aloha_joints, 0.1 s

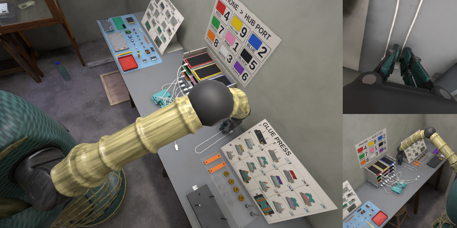R joints 128 28 -10 83 -13 -38 0, 780 -591 19, 3 -1 -100, 31 95 0, 15. Torso joints 654. Base. Camera 191 -501 943, 44 21 -87, 59 -80 10
[2.228, 0.489, -0.175, 1.453, -0.229, -0.670, -0.007, 0.13, 0.654, 0.000, 0.000, 0.000]

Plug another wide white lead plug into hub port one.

[2.226, 0.487, -0.177, 1.456, -0.230, -0.663, -0.006, 0.07, 0.653, 0.000, 0.000, 0.000]
